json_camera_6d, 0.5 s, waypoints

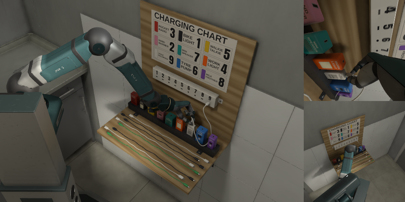R 184 92 1399, 55 80 24, 67 -59 44, 0, tips 17 36 124, 17 58 126, 7 45 63. Base. Camera 1989, 0 -74 -67
{"arm": {"position": [0.184, 0.092, 1.399], "rotation": [-0.495, 0.081, 0.865, 0.674, -0.592, 0.442], "gripper": 0.000, "thumb": [0.017, 0.036, 0.124], "index": [0.017, 0.058, 0.126], "middle": [0.007, 0.045, 0.063]}, "base": [0.000, 0.000, 0.000]}

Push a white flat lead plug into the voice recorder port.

{"arm": {"position": [0.183, 0.089, 1.396], "rotation": [-0.491, 0.085, 0.867, 0.676, -0.591, 0.441], "gripper": 0.000, "thumb": [0.018, 0.049, 0.120], "index": [0.018, 0.044, 0.120], "middle": [0.007, 0.045, 0.063]}, "base": [0.000, 0.000, 0.001]}
